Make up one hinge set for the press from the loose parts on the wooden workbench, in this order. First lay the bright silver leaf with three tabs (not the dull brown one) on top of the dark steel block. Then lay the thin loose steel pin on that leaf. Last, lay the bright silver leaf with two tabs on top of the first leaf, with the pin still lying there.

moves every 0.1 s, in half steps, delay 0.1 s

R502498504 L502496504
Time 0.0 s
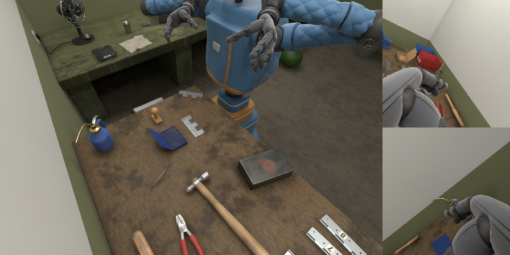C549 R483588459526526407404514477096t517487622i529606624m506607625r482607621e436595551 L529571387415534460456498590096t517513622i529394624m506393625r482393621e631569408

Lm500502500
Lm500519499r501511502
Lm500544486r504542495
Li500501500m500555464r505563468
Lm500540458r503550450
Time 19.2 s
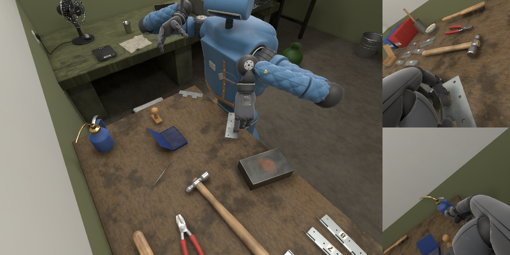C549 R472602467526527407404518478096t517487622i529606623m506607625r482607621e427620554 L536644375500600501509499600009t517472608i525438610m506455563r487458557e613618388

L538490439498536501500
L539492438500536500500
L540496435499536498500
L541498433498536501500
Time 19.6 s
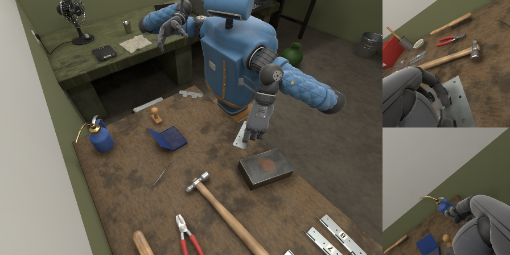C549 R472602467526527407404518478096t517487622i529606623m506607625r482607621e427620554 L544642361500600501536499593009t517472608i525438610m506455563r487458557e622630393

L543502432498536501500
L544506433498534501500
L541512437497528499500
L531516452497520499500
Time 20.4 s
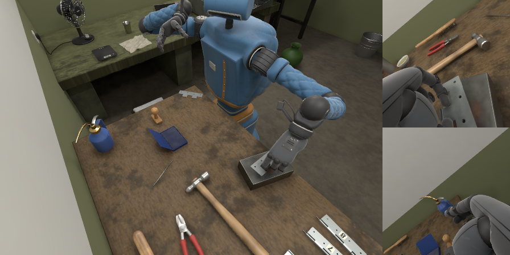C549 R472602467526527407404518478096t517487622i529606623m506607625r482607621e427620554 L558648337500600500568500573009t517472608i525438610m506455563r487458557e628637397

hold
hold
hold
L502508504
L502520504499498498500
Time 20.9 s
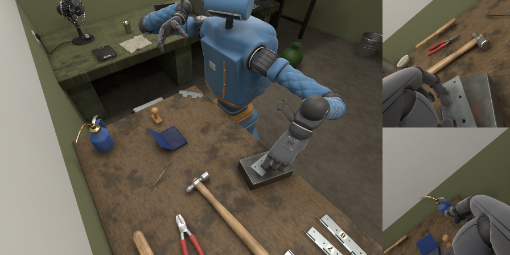C549 R472602467526527407404518478096t517487622i529606623m506607625r482607621e427620554 L558648337500600500568500573009t517472608i525438610m506455563r487458557e628637397

L504522503
L502518504
L502512504
L501506502
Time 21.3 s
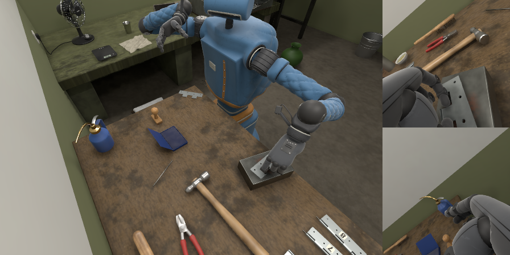C549 R472602467526527407404518478096t517487622i529606623m506607625r482607621e427620554 L558653337500600500567500574009t517472608i525438610m506455563r487458557e629639398

L499502503
hold
hold
hold
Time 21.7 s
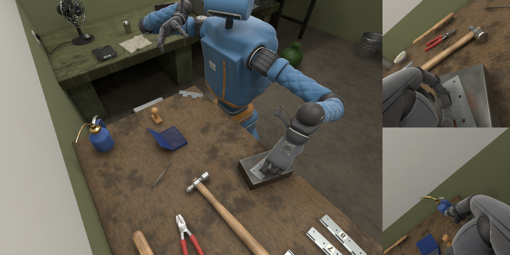C549 R472602467526527407404518478096t517487622i529606623m506607625r482607621e427620554 L558655337500600500567500574009t517472608i525438610m506455563r487458557e629639399

Lt501494498i499505498
Lt499500500i500501500
Lt500501500i500499500
Lt500502500i500498500
Lt500503500i500496500m500500501
Li500495500m500501505r500501505
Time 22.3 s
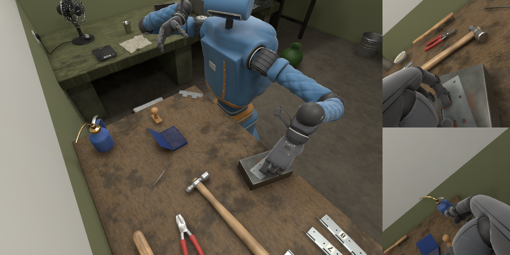C549 R472602467526527407404518478096t517487622i529606623m506607625r482607621e427620554 L558655337500600500567500574011t517473608i525438610m506455563r487458557e629639399

Li500496499m500502507
Lt500500499m500501507r500501505
L501492502m500500506r500501505
L499480503t501499500m500499504r500501504
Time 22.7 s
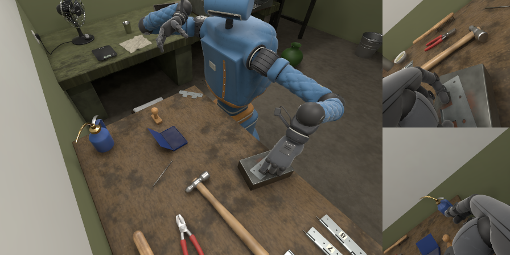C549 R472602467526527407404518478096t517487622i529606623m506607625r482607621e427620554 L558654337500600500567500574014t517475608i526433609m506457571r487459562e629639399

L496464505496502502500r500500503
L489452506488506502500m500500501
L480446509479508502500m500500501r500500501
L470446512473512505500
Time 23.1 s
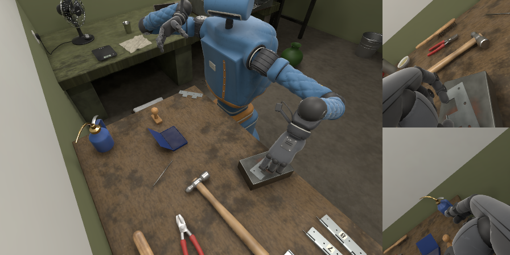C549 R472602467526527407404518478096t517487622i529606623m506607625r482607621e427620554 L556647337499600493569505572014t517475608i526433609m506456574r487459566e628637397

L463452511469514505500
L458458511465514507500
L455464513465514507500
L455470513468514508500
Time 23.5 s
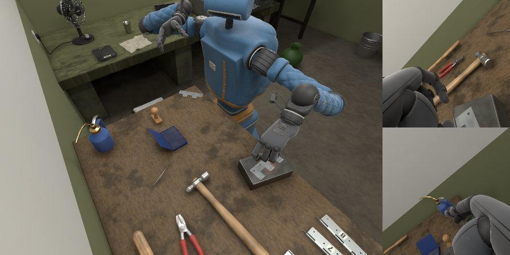C549 R472602467526527407404518478096t517487622i529606623m506607625r482607621e427620554 L549638338494596473575522562014t518474608i526433609m506456575r487460567e628637397

L452476512468514508500
L452480512468516508500
L449482514469516510500
L446484513469518510500e494504497
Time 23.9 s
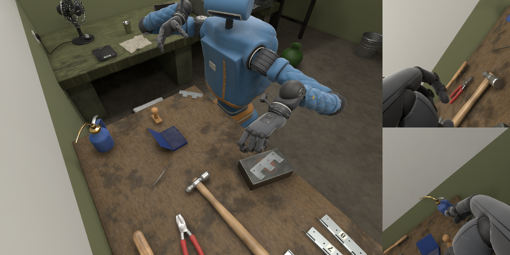C549 R472602467526527407404518478096t517487622i529606623m506607625r482607621e427620554 L538632340484586452579540546014t518474608i526433609m506456575r487460567e629637398

L440488512468520508500e489500492
L433488511471520509500
L421494513476522506500
L410496514479526502500
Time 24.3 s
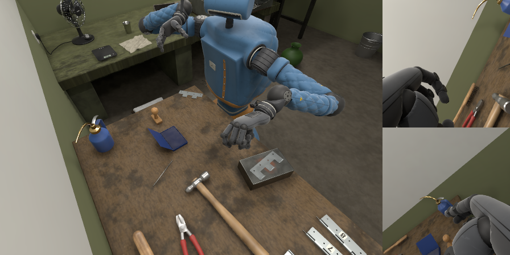C549 R472602467526527407404517478096t517487622i529606623m506607625r482607621e428620554 L524630341471572436581554524014t518474608i526433609m506456575r487460567e627636396

L405500513488530495500
L404504511501530488500
L409508508509526484500
L420512507516522480500
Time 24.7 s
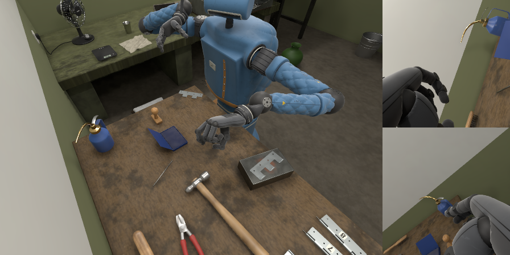C549 R472602467526527407404518478096t517487622i529606623m506607625r482607621e427620554 L502630343460568438586552501014t518474608i526433609m506456575r487460567e616625389

L431514507520520478500
L439514505520518478500
L446516504520516478500e416450488
L448518505522516477500
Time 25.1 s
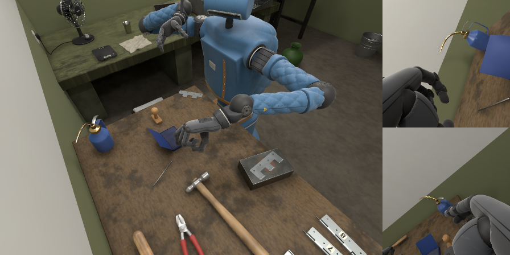C549 R472602467526527407404517478096t517487622i529606623m506607625r482607621e427620554 L484636345465583457593535493014t518474608i526433609m506456575r487460567e595610383

L451520506522516477500
L454528507523514476500
L457534505523514476500
L461538503523514474500
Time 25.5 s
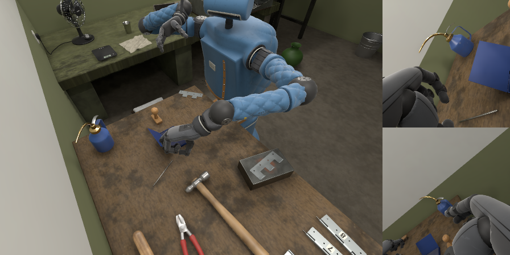C549 R472602467526527407404518478096t517487622i529606623m506607625r482607621e427620554 L475641346476593474597521487014t518474608i526433609m506456575r487460567e581607382

L465544503522514477500
L471548502522512477500
L480550501518510479500
L488546504513508486500
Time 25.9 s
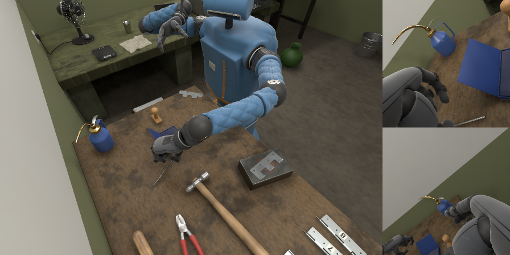C549 R472602467526527407404518478096t517487622i529606623m506607625r482607621e427620554 L468652346492599493598506479014t518474608i526433609m506456575r487460567e558611384

L496532502509506491500
L501514502
hold
hold
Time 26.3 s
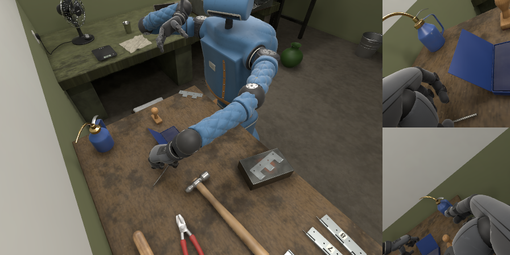C549 R472602467526527407404518478096t517487622i529606623m506607625r482607621e427620554 L466660347500600501597500474014t518474608i526433609m506456575r487460567e545616387

hold
hold
hold
L506496506
hold
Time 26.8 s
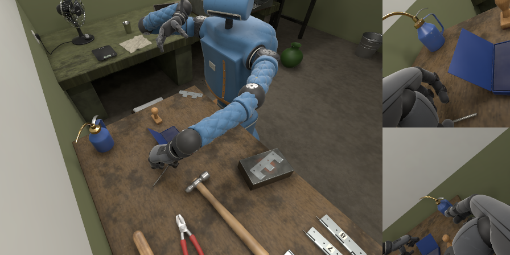C549 R472602467526527407404518478096t517487622i529606623m506607625r482607621e427620554 L466660347500600500597500474014t518474608i526433609m506456575r487460567e545616387

hold
L502496504
hold
L502498504t500498500i500502500
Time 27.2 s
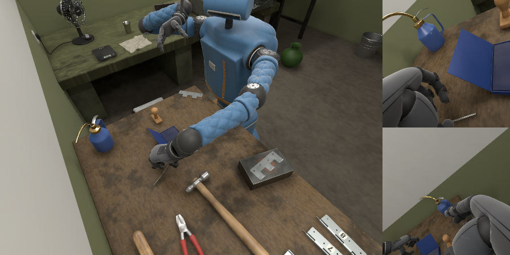C549 R472602467526527407404518478096t517487622i529606623m506607625r482607621e427620554 L466659347500600500597500474014t518474608i526433609m506456575r487460567e546616387

L502512504500498500500t500495500i500505500
L501528502
L503530501501498502500i500504500
L503524501
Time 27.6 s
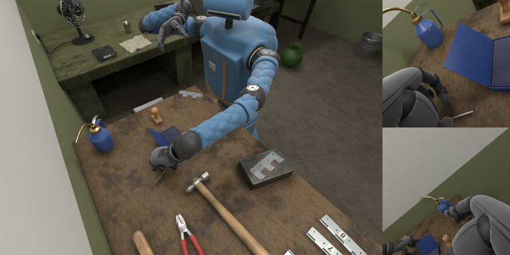C549 R472602467526527407404518478096t517487622i529606623m506607625r482607621e427620554 L466664346500600500597500475007t518470608i525437609m506456575r487460567e546617387

L504516503498498501500t500502499i500502499
L501510506t500502500i500501500
L502504504t500501499i500501499
L502502504t500496498i499504498m500500498r500500498
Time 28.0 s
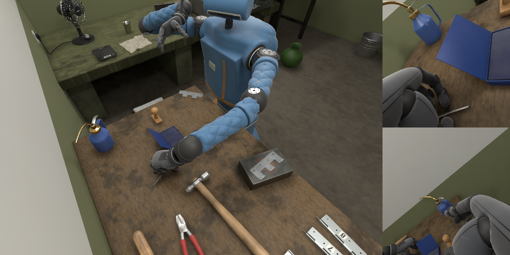C549 R472602467526527407404518478096t517487622i529606623m506607625r482607621e427620554 L466668346499600500597501476007t518471608i525439609m506456575r487460567e548619386

Lt500499500i500500501m500500501r500500501
Lt500497500i500502500m500500499r500500499
Lt499500501i500497501m500500501r500500501
Li500497501
Lt500499501i500501501
Lt500496501i500504501
L502500504
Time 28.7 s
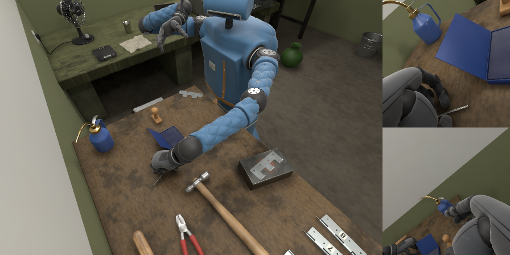C549 R472602467526527407404518478096t517487622i529606623m506607625r482607621e427620554 L466668346499600500597501476004t517468607i525440609m506456575r487460567e548620386

Lt500496500i500505500
Lt500497500i500505500
Lt500497500i500505500
Lt500497500i500504500
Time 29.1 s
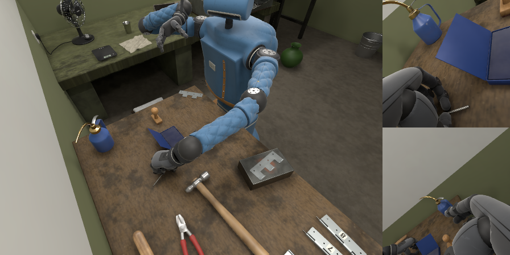C549 R472602467526527407404518478096t517487622i529606623m506607625r482607621e427620554 L466668346499600500597501476000t517463607i525446609m506456575r487460567e548620386

Lt500497500i500501500
Lt500500499i500502498
Lt501498498i500504497m500500497r500500497
Lt501497498
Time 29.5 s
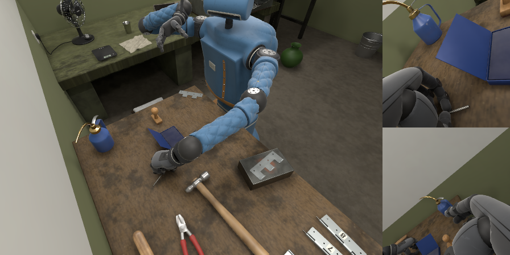C549 R472602467526527407404518478096t517487622i529606623m506607625r482607621e427620554 L466668346499600500597501476000t517462607i524447609m506456575r487460567e548620386

Lm500500497r500500497
Lm500500497r500500497
Lm500500497r500500497
Lm500500497r500500497
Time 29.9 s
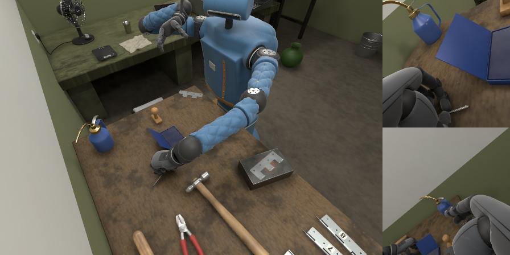C549 R472602467526527407404518478096t517487622i529606623m506607625r482607621e427620554 L466668346499600500597501476000t517462607i524448608m506456571r487460563e548620386

L505498504
L505488504m500500497r500499497
L506476503
L515460503500502500500
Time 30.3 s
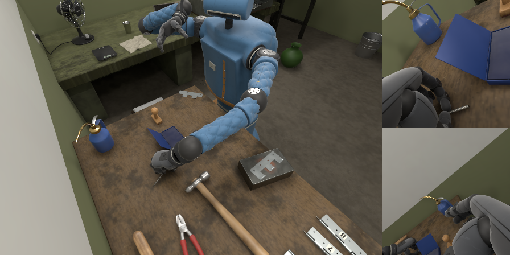C549 R472602467526527407404518478096t517487622i529606623m506607625r482607621e427620554 L466667346500600500597500476000t517462607i524448609m506456567r487459559e548619386

L527448504501504502500m500500497r500499498
L551438502503506501500
L574436499503508501500
L591442496504510503500e571478489
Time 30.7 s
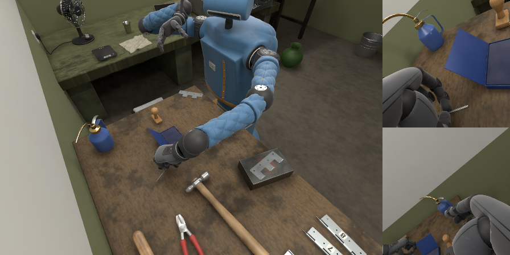C549 R472602467526527407404518478096t517487622i529606623m506607625r482607621e427620554 L472657346499600501596501474000t517462607i524448609m506456564r487458557e554615384

L599452499504512503500e577482491
L604462499504512503500
L606470498505512504500
L607474497505512504500
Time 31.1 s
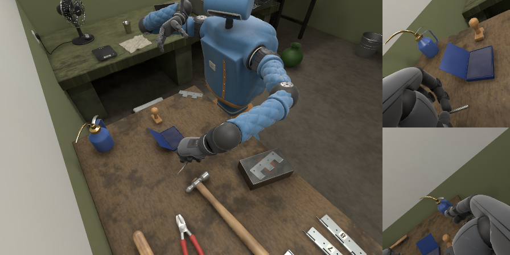C549 R472602467526527407404518478096t517487622i529606623m506607625r482607621e427620554 L493647345497600503594504466000t517462607i524448609m506456564r487458556e572611381

L608478499504514503500
L608484499505514502500
L607486497505514502500
L609490496505514504500e548510508
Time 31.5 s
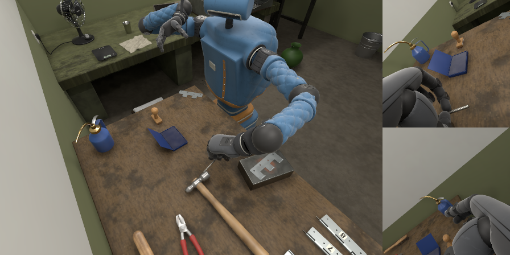C549 R472602467526527407404517478096t517487622i529606623m506607625r482607621e427620554 L517643343494600506590508457000t517462607i524448609m506456564r487458556e589614381

L610494498505514504500e546510509
L610498498504512503500e541512510
L607502497503510501500e537512510
L600506496503510501500
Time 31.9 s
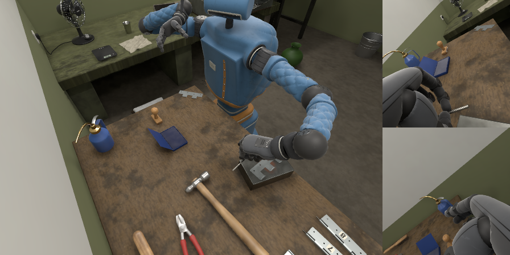C549 R472602467526527407404518478096t517487622i529606623m506607625r482607621e427620554 L541642342492599510585512449000t517462607i524448609m506456564r487458556e601617384

L592510498501508502500
L570516499501506502500
L546518500
L523512501502502499500
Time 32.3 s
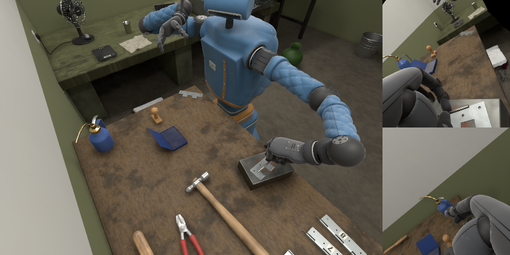C549 R472602467526527407404517478096t517487622i529606623m506607625r482607621e427620554 L560645341490599512581515444000t517462607i524448609m506456564r487458556e609621386

L508502502
hold
hold
hold
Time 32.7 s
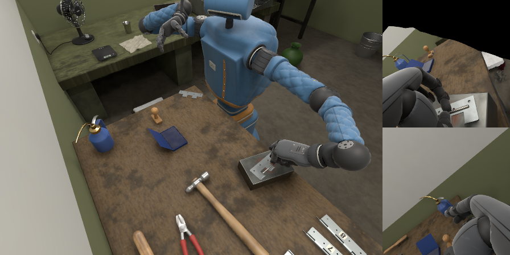C549 R472602467526527407404518478096t517487622i529606623m506607625r482607621e427620554 L563647341490599513581515443000t517462607i524448609m506456564r487458556e610621386

hold
L499496503
L497496504
hold
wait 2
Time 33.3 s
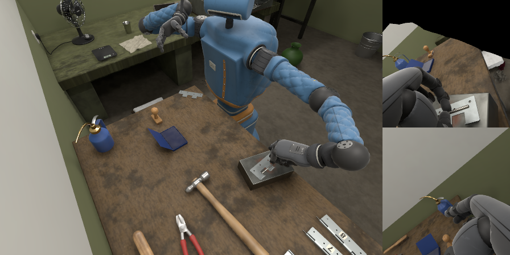C549 R472602467526527407404518478096t517487622i529606623m506607625r482607621e427620554 L563647341491599513581515443000t517462607i524448609m506456564r487458556e610621386

L501512502498502501500
L501526502
L502526504
L502520504
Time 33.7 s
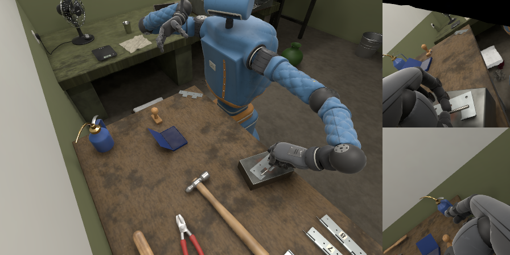C549 R472602467526527407404518478096t517487622i529606623m506607625r482607621e427620554 L563651341490599512580515443000t517462607i524448609m506456564r487458556e610622386

L502512504
L499506503
L499504503
hold
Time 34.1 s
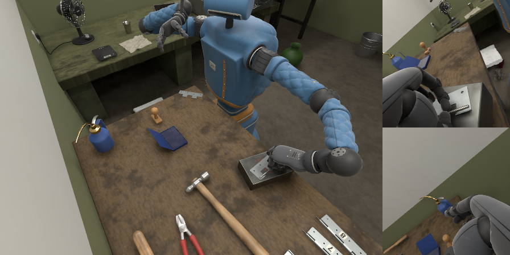C549 R472602467526527407404518478096t517487622i529606623m506607625r482607621e427620554 L563654341490599512581515443000t517462607i524448609m506456564r487458556e611623387

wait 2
Lt500499500i500502499
Lt499500500i500501500
Lt500501500i500499500
Lt500502500i500498500
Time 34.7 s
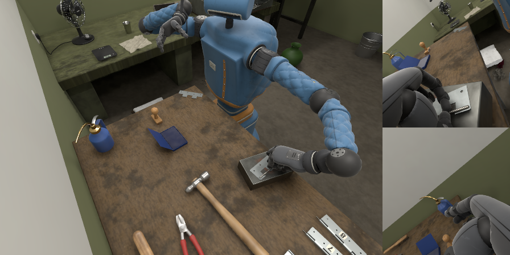C549 R472602467526527407404518478096t517487622i529606623m506607625r482607621e427620554 L563654341490599512580515443000t517462607i524448609m506456564r487458556e611624387

Lt500503500i500497500
Lt500504500i500495500m500500501r500500501
Lt500504500i500493500m500501506r500501505
Lm500500506r500501505
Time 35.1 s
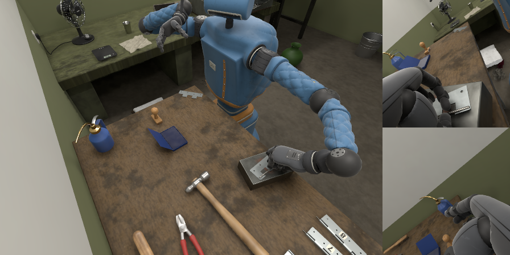C549 R472602467526527407404518478096t517487622i529606623m506607625r482607621e427620554 L563654341490599512580515443000t517465607i525445609m506456564r487458557e611624387

Lm500500506r500501505
Lm500499506r500501505
L500490504t500500501r500501505
L501480506m500500503
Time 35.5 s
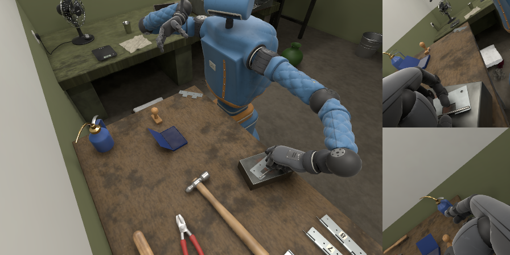C549 R472602467526527407404518478096t517487622i529606623m506607625r482607621e427620554 L563654341490599512580515443004t517468607i525439609m506456572r487460563e611624387

L495464512496502500500
L489452522489504501500
L483444536480506504500
L473442551471510504500
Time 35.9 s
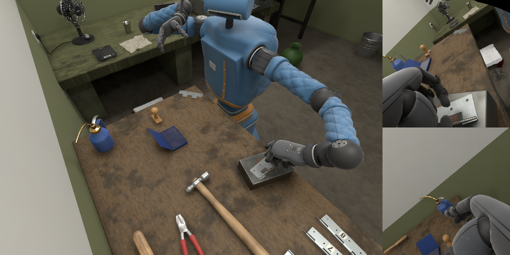C549 R472602467526527407404518478096t517487622i529606623m506607625r482607621e427620554 L562648343490599508580513441004t517468608i525439609m506456575r487460567e612623387

L467448561466512505500
L464458565465512507500
L465468566466512509500
L465472566466512509500
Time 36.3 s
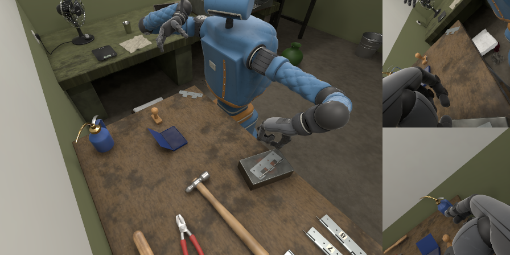C549 R472602467526527407404518478096t517487622i529606623m506607625r482607621e427620554 L555637354486598484574500433004t517468608i525439609m506456575r487460567e620626391

L463476567467512511500
L463480567470514512500e512514509
Re501504497 L464484569470516512500e507516505
L463486570468516513500
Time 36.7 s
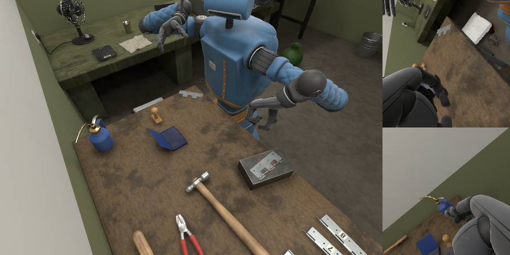C549 R472602467526527407404518478096t517487622i529606623m506607625r482607621e427620554 L546632367476589462568487428004t517468608i525439609m506456575r487460567e625629394

L458486575470516516500
L457492580475518516500
L452494585477522517500
L450494588482526517500
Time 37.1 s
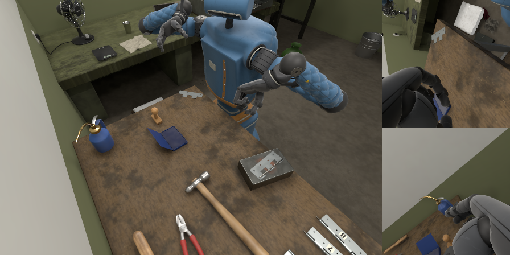C549 R472602467526527407404517478096t517487622i529606623m506607625r482607621e427620554 L537630383462575446561477424004t517468608i525439609m506456575r487460567e626631395

L446498590489528513500
L444500591498528510500
L443502592506530503500
L444504589512530496500
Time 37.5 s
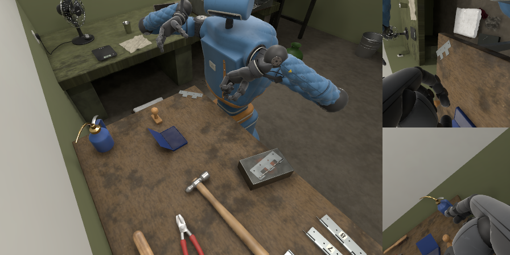C549 R472602467526527407404518478096t517487622i529606623m506607625r482607621e427620554 L524629402444566449547475416004t517468608i525439609m506456575r487460567e623628393

L443508585518528491500e435446471
L447510578521526484500e426442472
L450510572520524478500e412440475
L453514568520522473500e405442480
